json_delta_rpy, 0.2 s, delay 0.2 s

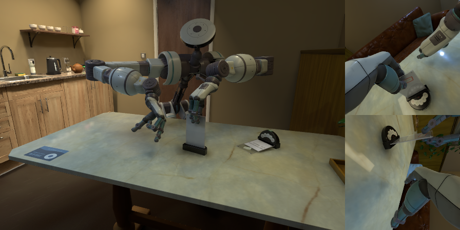R 672 -554 98, 26 -69 -67, 90 43 -9, 85, tips 21 -13 152, 22 129 153, 9 54 93. L 756 -342 163, 5 -12 -99, -50 86 -13, 3, tips 21 -46 153, 29 -70 155, 7 -70 155. Camera 1542 -823 447, -87 40 -28, 42 91 0

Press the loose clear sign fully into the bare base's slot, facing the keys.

{"right": {"position": {"x": 5.0, "y": -6.7, "z": -1.7}, "rotation": {"roll": 0.5, "pitch": -0.8, "yaw": 0.5}}, "left": {"position": {"x": -0.5, "y": 0.3, "z": 30.1}, "grip": 0.25, "thumb": {"thumb_x": 0.0, "thumb_y": 6.4, "thumb_z": 0.0}, "index": {"index_x": -0.7, "index_y": -5.7, "index_z": -0.3}, "middle": {"middle_x": -1.0, "middle_y": -6.7, "middle_z": -0.1}}}
